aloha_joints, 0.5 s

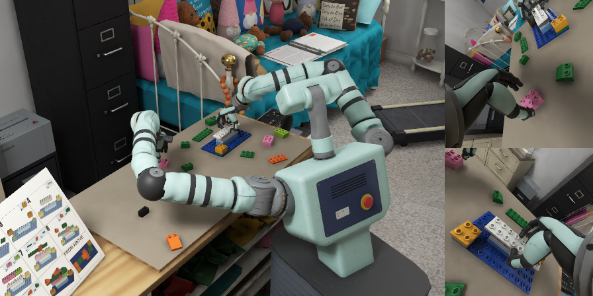R joints 143 42 -105 89 119 -60 72, 599 44 60, -13 6 -99, 92 37 -10, 16, tips 15 20 91, 15 59 91, 5 38 53. L joints 103 96 -70 99 135 -70 2, 589 322 60, 0 0 -100, -73 68 0, 50, tips 13 -8 105, 20 -71 106, 6 -71 105. Torso joints 85. Base. Camera -896 1015 1092, 72 -46 -53, -54 -84 -1
[1.796, 1.682, -1.219, 1.720, 2.353, -1.229, 0.035, 0.62, 0.013, -0.008, 0.105, 0.020, -0.071, 0.106, 0.006, -0.071, 0.105, 2.489, 0.734, -1.833, 1.549, 2.077, -1.043, 1.264, 0.20, 0.015, 0.020, 0.091, 0.015, 0.059, 0.091, 0.005, 0.038, 0.053, 0.085, 0.000, 0.000, 0.000]

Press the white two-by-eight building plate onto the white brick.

[1.795, 1.680, -1.219, 1.715, 2.354, -1.229, 0.033, 0.62, 0.013, -0.007, 0.104, 0.021, -0.070, 0.106, 0.006, -0.071, 0.105, 2.483, 0.729, -1.833, 1.543, 2.073, -1.040, 1.264, 0.02, 0.015, 0.029, 0.088, 0.015, 0.052, 0.089, 0.005, 0.038, 0.053, 0.084, 0.000, 0.000, 0.000]
